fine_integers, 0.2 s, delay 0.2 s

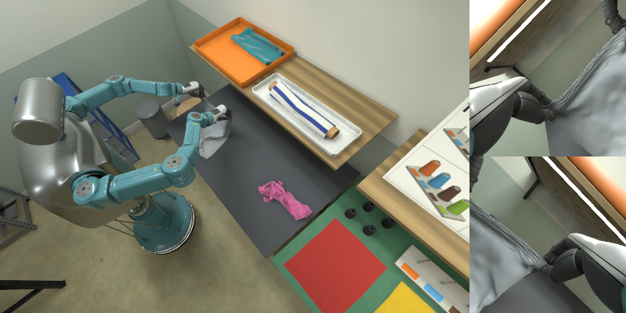R 679 -118 206, 38 3 -93, 92 9 38, 0, tips 15 47 121, 22 52 124, 4 52 123. L 672 114 199, 37 -4 -93, -92 8 -38, 0, tips 14 -43 124, 22 -54 126, 4 -48 125. Base. Camera 367 -798 1073, 21 47 -86, 79 -59 -13
67921,-11813,20566,19194,21060,4144,0,1545,4658,12112,2227,5248,12414,393,5212,12301,67201,11366,19891,-19252,21082,-4120,0,1386,-4283,12446,2165,-5359,12640,378,-4764,12548,0,0,0

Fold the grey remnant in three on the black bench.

68066,-11809,20384,19185,21043,4183,0,1943,7086,10760,1901,3277,11401,464,4479,11907,67258,11347,19701,-19241,21065,-4140,0,1989,-7885,10464,1876,-2730,11313,517,-3525,11824,0,2,3
